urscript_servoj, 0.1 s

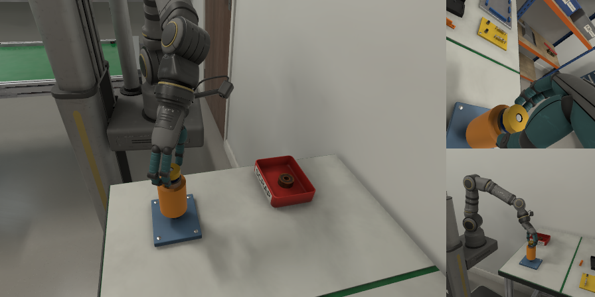R joints 68 1 -10 114 -34 39 58, 91 -427 137, 0 1 -100, -42 -91 -1, 42, tips 13 12 104, 17 67 105, 4 66 105. Torso joints 450. Camera 116 -794 467, 14 78 -61, 99 -14 4
servoj([1.1955, 0.0192, -0.1772, 1.9942, -0.5970, 0.6874, 1.0164])
rq_move(122)
set_thumb([0.013, 0.012, 0.104])
set_index([0.017, 0.067, 0.105])
set_middle([0.004, 0.066, 0.105])
set_torso([0.450])

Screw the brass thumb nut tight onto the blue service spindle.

servoj([1.2394, -0.0246, -0.2684, 2.0399, -0.1030, 0.4894, 0.1430])
rq_move(123)
set_index([0.017, 0.066, 0.105])
set_middle([0.003, 0.067, 0.105])
